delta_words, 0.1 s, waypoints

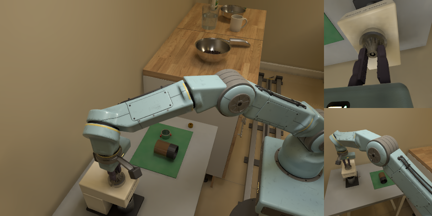R -140 611 416, 0 100 -1, -40 -1 -92, 18. Base. Camera 813, 0 65 76, 100 0 0

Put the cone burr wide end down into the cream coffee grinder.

R down 14 close 18 B500499500
